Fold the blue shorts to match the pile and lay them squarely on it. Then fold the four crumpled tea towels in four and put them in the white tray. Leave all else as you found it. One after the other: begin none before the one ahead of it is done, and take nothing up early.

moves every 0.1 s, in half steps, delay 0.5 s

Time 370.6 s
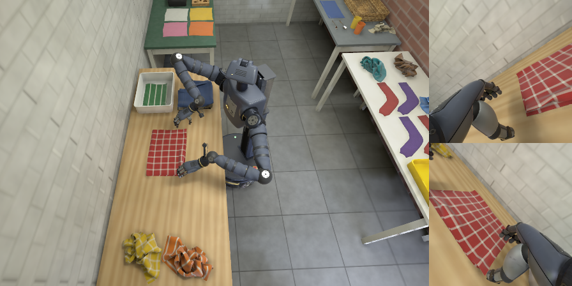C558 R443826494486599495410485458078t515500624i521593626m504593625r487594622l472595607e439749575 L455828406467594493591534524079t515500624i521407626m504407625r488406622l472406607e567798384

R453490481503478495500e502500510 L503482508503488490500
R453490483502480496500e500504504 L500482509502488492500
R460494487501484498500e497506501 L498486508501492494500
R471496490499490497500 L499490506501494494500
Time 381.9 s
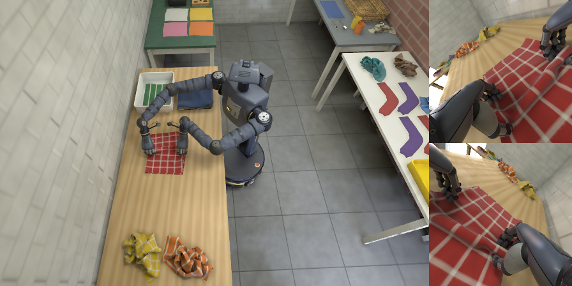C558 R392852457509600499516497401028t516528623i521570625m504571625r487568621l472571610e425791544 L439852459491600500511501599055t515490625i521422625m504419625r488421622l472420609e502795428

Rt499492500 L499508497t501484498i500508499m500504499r500505500l500505500
R497510501 Lt502473495i500513498m500507498l500505500
Rt500503501i500497500m500499501r500497500l500497500 Lt502471493i500515497m500509498r500505500l500504500
Rt501511499i500494499m500498500r500494500l500494500 Lt502479494i500512498m500510499r500506500l500506500
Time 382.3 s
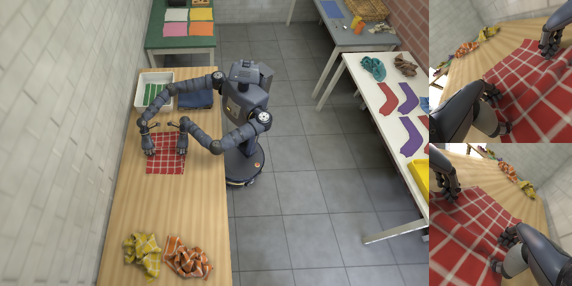C558 R392852457509600499516498401047t515516624i521578626m504577625r487578621l472580610e425791543 L439852459491600500512501599053t515489625i521422625m504421625r488422622l472420609e502795428

Rt501523496i500489498m500495499 Lt500494499i500506500m500508500r500508500l500507500
Rt502532492i500486497m500492498r500496500l500496500 L499506502t499505503i500501501m500505501r500508500l500508500
Rt501524494i500488498m500491499r500496500l500496500 L499508502t499508504m500504501r500507500l500507500
Rt500508498i500494499r500494500l500494500 Lt499508503i500499501r500505500l500505500
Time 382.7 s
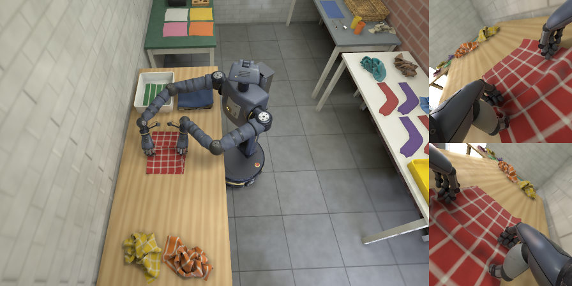C558 R391852457509600499516498401050t515512625i521576626m504577625r487577621l472579610e425791543 L439852458491600500512501599016t517463620i521436623m504428623r488428622l472425609e503795428

Rt499497502i500498500m500495500r500493500l501493500 Lr500504500l500504500
Rt499493504i500499501m500496501r500494500l501494500 Lt500505501i500497501m500499501r499500500l500499500
R498508504t499492503i500501501r500496500 L499506502t499508501i500493501m500495501r500495500l500494500
Rt499493503r500497500l500497500 Lt499510502i500491501m500493501r500491500l500491500
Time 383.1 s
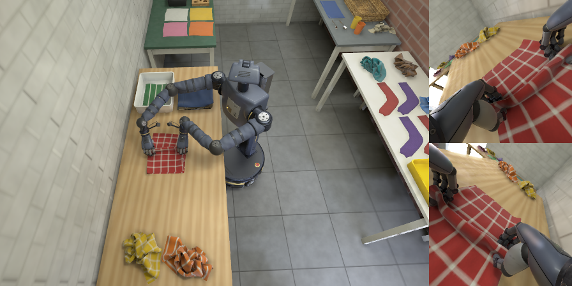C558 R392852457509600499516498401011t517541619i521563623m504571624r487571621l472573610e425791543 L439852458491600499511502599013t516465622i521439623m504435624r488436622l472435609e502795428

R498510504m500498501r500497500l500497500 Lt499509502r500491500l500492500
Rt500496502 Lt500509502m500494502r500493500
Rt500496501i500501501 L500508500t500503501i500502500m500500501r500501500l500501500
R496510503t500496501m500500501r500501500l500501500 Lt500495500r500506500l500505500
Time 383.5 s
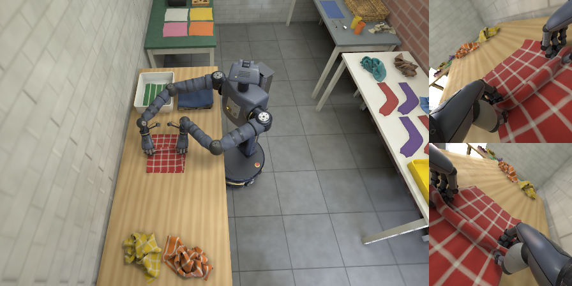C558 R392852457509600499516498401015t516536622i521563624m504568624r487564621l473566610e425791543 L439852458491600499512502599018t516469623i521436624m504435624r487436622l472435609e502795428

Rt500495501i500503501m500501501r500504500l500505500 Lt501486497i500507499m500503500
Rt499495501i500503500m500502501r500507500l500507500 L500508500t502479494i500509498m500505499r500504500
Rt499499501i500499500m500498501r500502500l500502500 Lt502480493i500510497m500506498r500503500l500503500
Rt500503499i500496499m499500500r500496500l500495500 Lt502483493i500510497m500507498r500503500
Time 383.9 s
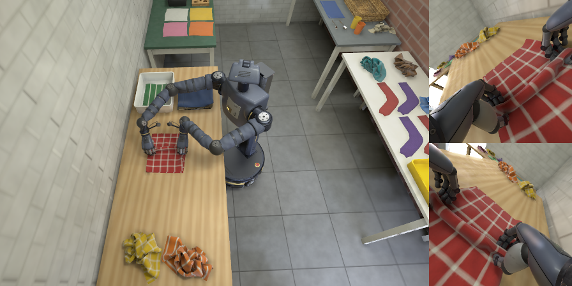C558 R392852457509600499516498401019t516532623i521564625m504566625r487561621l473563610e425791544 L439852458491600499511502599028t515474624i521431625m504431625r488429622l472428610e502795428

R498510504t500510498i500493499m500498500 Lt501489496r500503500l500503500
Rt501515496i500491498m500497499r500495500 L499506502t501492497i500507498m500505499
Rt501515495i500492498m500496499 Lt501491496i500508498m500505499r500502500l500502500
Rt502520492i499488496m500493498l500499500 Lt501489495i500510497m500506499r500502500l500502500
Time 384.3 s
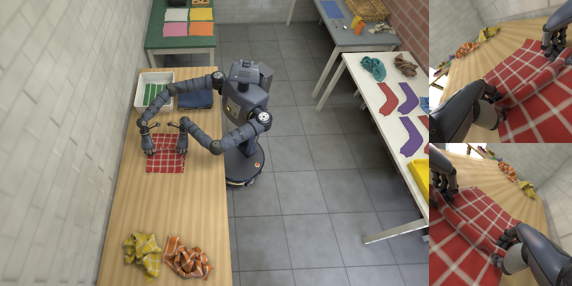C558 R392852457509600499516498401021t516530624i521566625m504566625r487567621l473569610e425791543 L439852458491600499512502599006t517457620i521438624m504434624r488435622l472432610e503795428

Rt502520491r500499500 L499508502t501488495m500507499r500502500
Rt502518492i499487495 Lr500502500l500502500
R497510501m500495499r500499500l500499500 Lt501487495i499510497r500503500
Ri499486495r500498500l500498500 L499508502i499511497m500507498l500502500
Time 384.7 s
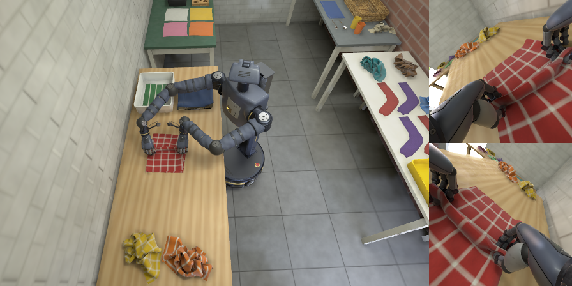C558 R392852457509600499516498401010t516538622i522562625m504565624r487560622l473562610e425791543 L439852458491600499512502599003t517455619i521439624m504435624r488437622l472436610e502795428

Rt501513495 Lt501487494
Ri499485495m500497499 Lt501487494i499512496m500507498r500503500
Rt500514494m500496499 Lt501486494m500507498l500501500
Ri500485495r500498500l500499500 L499506502
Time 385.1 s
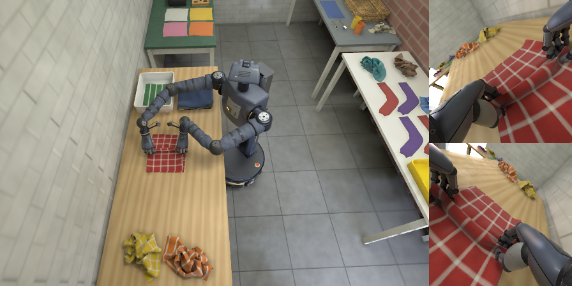C558 R392852457509600499516498401002t518544620i520562625m504560623r487559622l472560610e425791543 L439852458491600499512502599001t517454620i521439624m504437624r488439622l472439610e502795428

Rt500515494 Li500513496m500507498l500501500
Ri500484495 L500508500t501486493m501507498r500502499l500501500
R499510502m500496499 Lm501507498
Rr500498499l500499500 Lt501485493m501507498r500502499l500501500
Rt500516493i499483494m500495498 Li500513495r500502500
Rr500498500l500499500 L499508502i499514495m500508497l500501500
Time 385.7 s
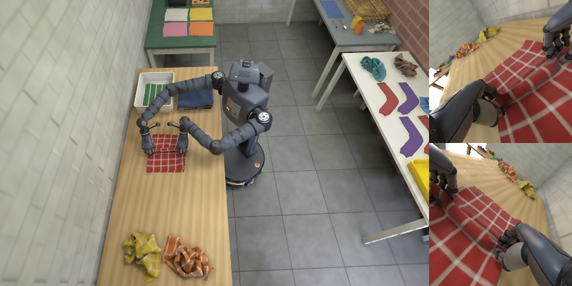C558 R392852457509600499516498401001t518544620i521562625m504559624r487558622l472559610e425791543 L439852458491600499512502599000t517454620i520439624m504438625r488441622l472440610e502795428

hold
Rl500499500
hold
Li500514495
R497504501 L500502500
R497494501 L500492500t501484492
R498478499i499483494r500499500 L500476500
R500460500m501495498 L500458500498500499500r500501500l500501500
R502448501497500501500t500517492 L502450501
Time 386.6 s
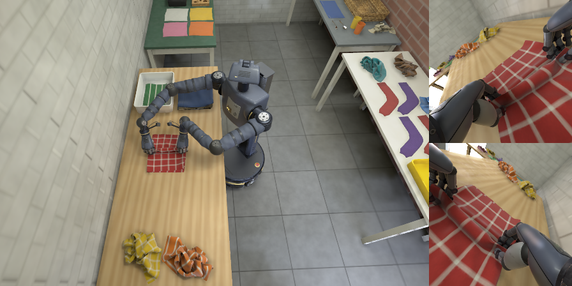C558 R392852457509600499516498401000t519545621i521562625m504559624r487556622l472557610e425791544 L439852458491600499511502599000t517454621i520439625m504439625r487442622l472441609e502795428

R499446502i499482494 L501448503
R499448502l500499500 L500450500498500499500
R498448499r500499499 L499450497e498460499
R500456500498500499500m500494498 L500456500
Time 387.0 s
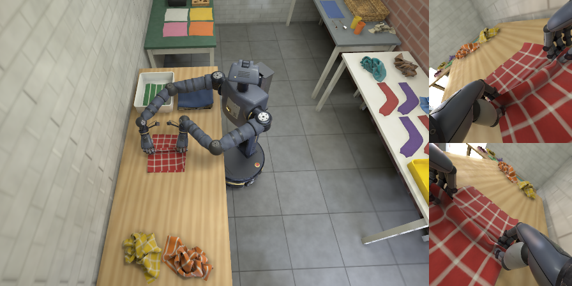C558 R391846457509600500516498401000t519545621i521561626m504559624r487555622l472557610e425789544 L439846458492600499512502599000t517454621i521439625m504440625r487443622l472442609e502792427

R500466500e498480504 L502466501e501462503
R500480500r500499500 L500480500498500499500e498472504
R500492500t500518492i500482493l500499500 L500492500r500501500e498488504
Le499500502
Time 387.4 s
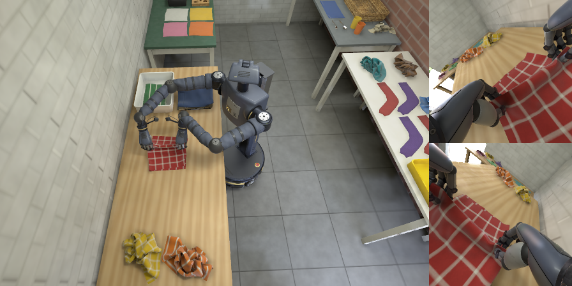C558 R391837457509600499516497401000t518545621i520561626m504559624r487555622l472556610e424784546 L439836458492600498512503599000t517454621i521439625m504440625r487443622l472442609e502786427

hold
Ri498481493m500494497r500499500
Rt500519491
hold
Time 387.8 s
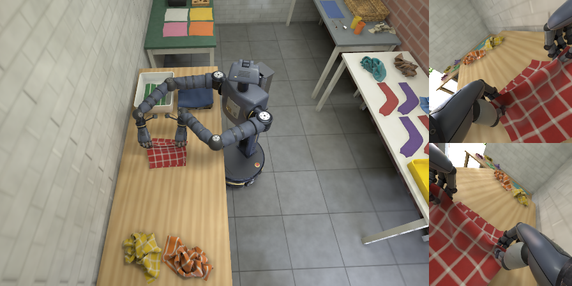C558 R391831457509600498516496401000t518545621i521561626m504558624r487554622l472556610e424781546 L439831458492600497512504599000t517454621i521439625m504440625r487444622l472442609e502780428

hold
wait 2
Rl500499500
hold
hold
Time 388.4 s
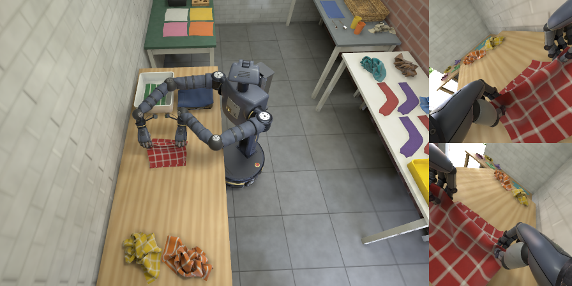C558 R391832457509600498516496401000t518545622i520561626m504558624r487554622l472555610e424781546 L439831458492600497512504599000t517454621i521439625m504440625r487444622l472442609e502780428

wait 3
Rt500519491
R500496500 L500496500
R500484500497502501500 L500486500499500502500
R500470500m501493498r501499500 L500470500497500501500e502476501
R502452501496500500500 L502454501496498500500e500452509
R502440501494500499500 L502442501495498502500e502444510
R501434503493502501500i500480493m500493497r500499500 L502436501493500501500e505438512
R502436501493502501500 L502436501493500501500e506436514
R502438501494504499500 L502438501493502501500e507446513
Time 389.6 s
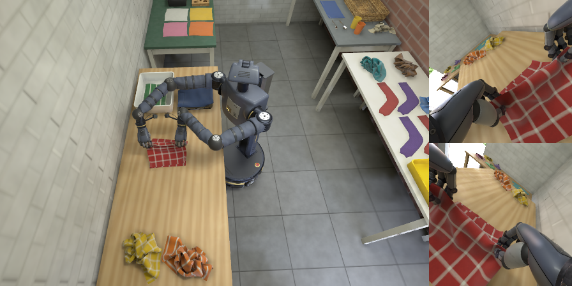C558 R391829457509600497516495401000t518545622i520561626m504558625r487553622l472554610e424780547 L439828458492600496512505599000t517454621i521439625m504440625r487444622l472442609e502778428

R501440503494508499500t500520490r500499500l500499500 L501440498493506501500e511458505
R499444506493514501500 L499444497494512499500e512468499
R498446513495518502500 L497446496496518500500e514468494
R497450519495520502500 L495450493495520502500e516470490
